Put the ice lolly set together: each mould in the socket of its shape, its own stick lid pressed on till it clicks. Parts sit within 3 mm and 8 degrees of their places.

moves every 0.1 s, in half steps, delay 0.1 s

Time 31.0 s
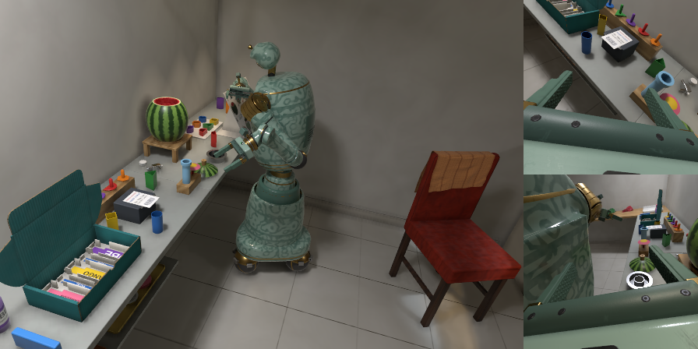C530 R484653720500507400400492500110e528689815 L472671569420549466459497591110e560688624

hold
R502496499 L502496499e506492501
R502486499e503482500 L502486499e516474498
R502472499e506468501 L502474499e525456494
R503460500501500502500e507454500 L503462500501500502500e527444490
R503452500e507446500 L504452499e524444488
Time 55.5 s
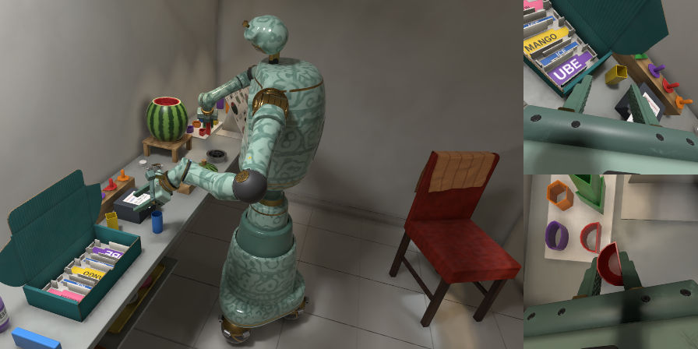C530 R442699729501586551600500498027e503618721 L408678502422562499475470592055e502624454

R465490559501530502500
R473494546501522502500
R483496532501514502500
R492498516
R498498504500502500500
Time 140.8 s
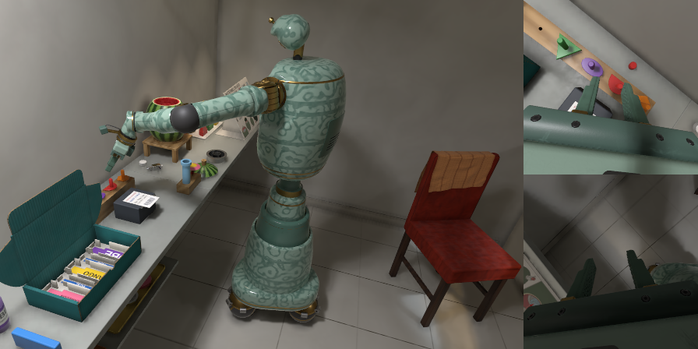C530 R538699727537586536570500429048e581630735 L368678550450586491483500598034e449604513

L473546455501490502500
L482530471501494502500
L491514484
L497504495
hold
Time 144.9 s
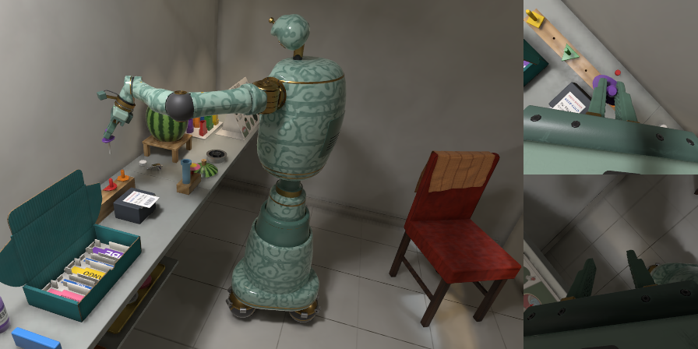C530 R538699727537586536570500429048e581630735 L367645563451586484469500595013e444596519

L521416561500494500500
L520418559500494500500
L518424553
L514442541500496500500
L510460527e494470526
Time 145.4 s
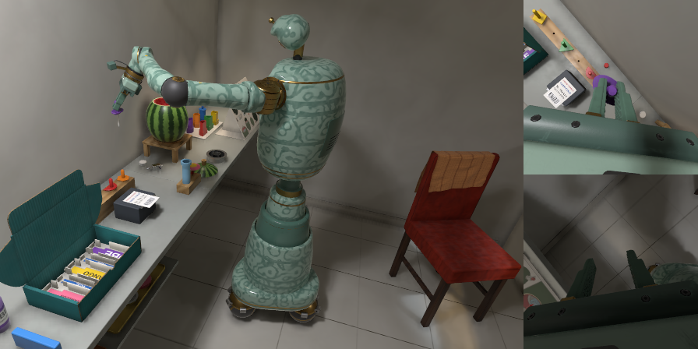C530 R538699727537586536570500429048e581630735 L372624578452586482465500594013e439588529

L505480514e496482515
hold
hold
hold
hold
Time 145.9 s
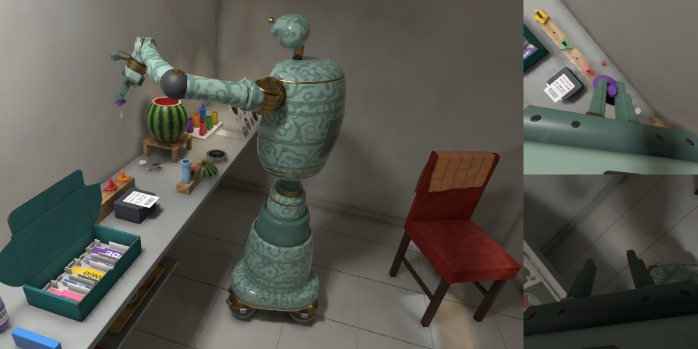C530 R538699727537586536570500429048e581630735 L373618582452586481464500593013e438584532

hold
B500498500
B503491497
B508482492
B512471487
B515462483
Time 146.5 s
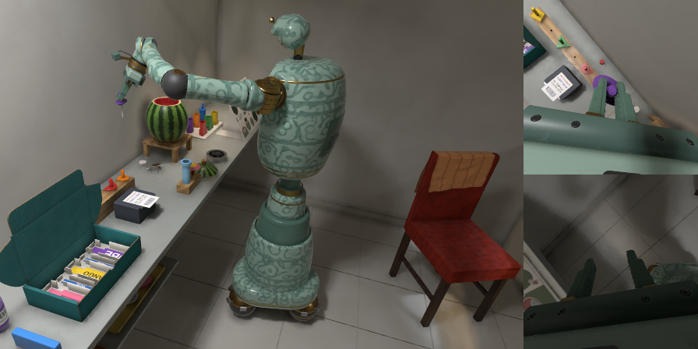C530 R540698729537586536570500428048e583630739 L374619585452586482464500593013e438584537

B518454480
B521448477
B523442475
B524439474
B525437473
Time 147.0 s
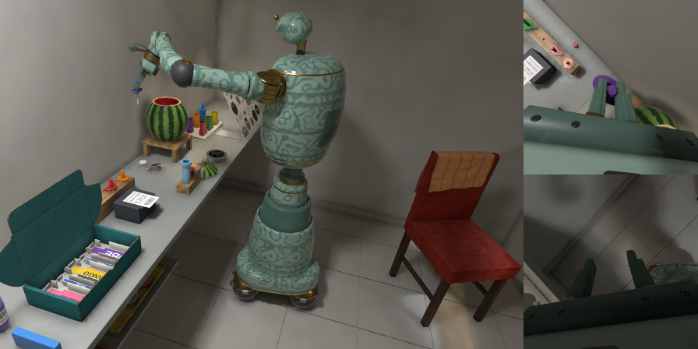C530 R555698758540586533563500423048e599630763 L378618628450586486472500596013e438584573

L503498500500500500500 B525437473
L502498499 B524438473
B523442475
B521447477
B519453479
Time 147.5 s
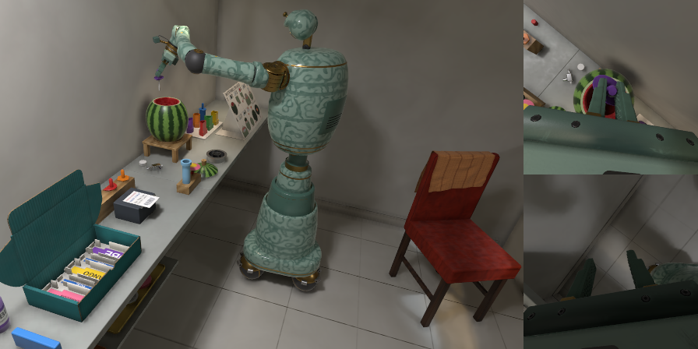C530 R578699792543586528555500417048e621630792 L389618681449586490482500598013e443584620

B516461483
B512470487
B508479491
B505489495
hold
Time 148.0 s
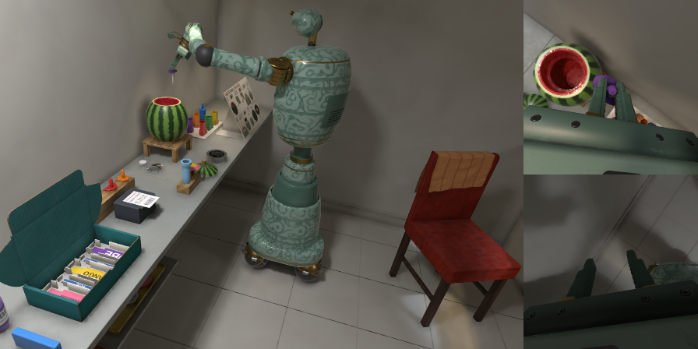C530 R592699810544586526551500414048e636630808 L397618710449586493487500599013e448584647

hold
hold
hold
hold
hold
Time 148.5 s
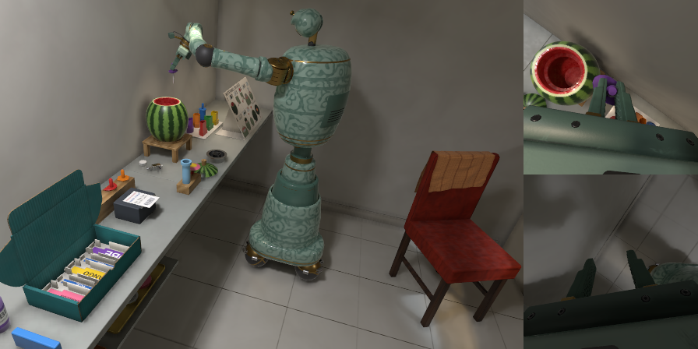C530 R593699811544586526550500414048e636630809 L397618712449586494488500599013e448584648

hold
L507516510
L516536523500498500500
L524556537500496500500
L528568544500496500500
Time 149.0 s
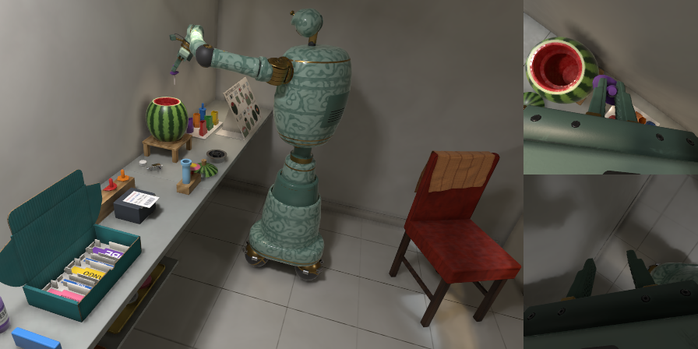C530 R593699811544586526550500414048e636630809 L399622714449586493487500599013e447585649

L532576549500496500500
L533578550500496500500
L534580552500496500500
L534580552
L534580552503496500500
